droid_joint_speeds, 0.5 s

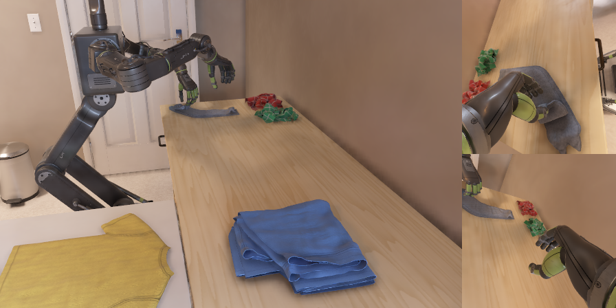R joints 84 71 -72 112 97 -55 -6, 477 -232 1030, 12 13 -98, 69 71 17, 43, tips 15 18 124, 21 76 125, 4 76 125, -12 76 122, -28 78 109. L joints 44 64 -58 124 69 -65 -1, 365 201 836, -11 15 -98, -55 81 18, 33, tips 15 -23 125, 21 -71 126, 4 -71 126, -12 -72 121, -28 -74 109. Torso joints 393. Base. Camera 227 -1776 1423, 17 90 -41, 98 -19 -2

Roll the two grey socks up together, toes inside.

[0.00, 0.00, 0.00, 0.00, 0.00, 0.00, 0.00, 0.55, 0.000, 0.000, 0.000, 0.000, 0.000, 0.000, 0.000, 0.000, 0.000, 0.000, 0.000, 0.000, 0.000, 0.000, 0.000, -0.21, 0.47, 0.08, 0.13, 0.24, 0.46, -0.27, 0.68, 0.000, 0.001, 0.000, 0.000, -0.001, 0.000, 0.000, 0.001, 0.000, 0.000, 0.003, 0.000, 0.000, 0.000, 0.000, 0.000, 0.000, 0.000, 0.000]
